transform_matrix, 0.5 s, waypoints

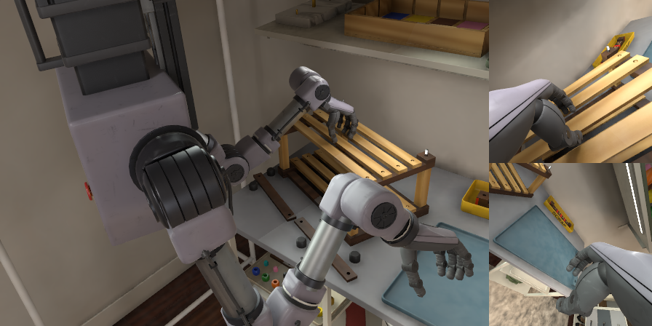R 420 -342 275, 7 -36 -93, 98 18 0, 52, tips 15 13 125, 24 80 126, 5 80 126, -14 80 122, -35 81 110. L 626 249 223, 0 -7 -100, -100 0 0, 38, tips 15 -21 124, 23 -71 126, 5 -78 126, -13 -71 121, -32 -67 110. Base. Camera -58 -761 924, 28 79 -54, 91 -40 -11
right matrix: -0.170 0.983 0.069 0.420 0.913 0.184 -0.365 -0.342 -0.371 0.001 -0.929 0.275; gripper: 0.052; thumb: 0.015 0.013 0.125; index: 0.024 0.080 0.126; middle: 0.005 0.080 0.126; ring: -0.014 0.080 0.122; little: -0.035 0.081 0.110
left matrix: 0.005 -1.000 0.000 0.626 -0.998 -0.005 -0.069 0.249 0.069 0.000 -0.998 0.223; gripper: 0.038; thumb: 0.015 -0.021 0.124; index: 0.023 -0.071 0.126; middle: 0.005 -0.078 0.126; ring: -0.013 -0.071 0.121; little: -0.032 -0.067 0.110
base: 0.000 0.000 0.000

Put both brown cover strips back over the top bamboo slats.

right matrix: -0.167 0.983 0.073 0.421 0.915 0.182 -0.359 -0.342 -0.366 0.007 -0.930 0.275; gripper: 0.053; index: 0.024 0.081 0.126
left matrix: -0.002 -1.000 -0.003 0.626 -0.998 0.002 -0.064 0.250 0.064 0.003 -0.998 0.240; gripper: 0.035; middle: 0.005 -0.072 0.125; little: -0.033 -0.073 0.110
